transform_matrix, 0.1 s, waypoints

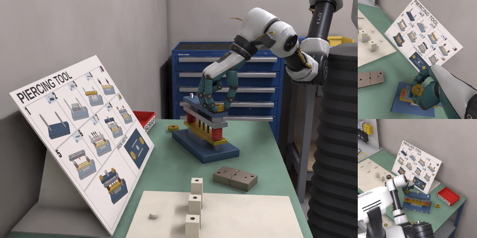R 569 -278 1005, 1 1 -100, 71 -71 1, 24, tips 8 26 123, 24 59 124, 7 70 126, -10 41 57, -21 40 52. Base. Camera 1341 158 1263, -77 -56 -31, -58 81 -2
matrix: 0.707 0.707 0.013 0.569 0.707 -0.707 0.005 -0.278 0.013 0.005 -1.000 1.005; gripper: 0.024; thumb: 0.008 0.026 0.123; index: 0.024 0.059 0.124; middle: 0.007 0.070 0.126; ring: -0.010 0.041 0.057; little: -0.021 0.040 0.052
base: 0.000 0.000 0.000

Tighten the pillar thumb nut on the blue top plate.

matrix: 0.712 0.702 0.002 0.566 0.702 -0.712 -0.004 -0.284 -0.001 0.004 -1.000 1.004; gripper: 0.000; thumb: 0.017 0.054 0.114; index: 0.021 0.050 0.121; middle: 0.005 0.051 0.119; ring: -0.010 0.043 0.056; little: -0.021 0.041 0.051
base: 0.000 0.000 -0.001
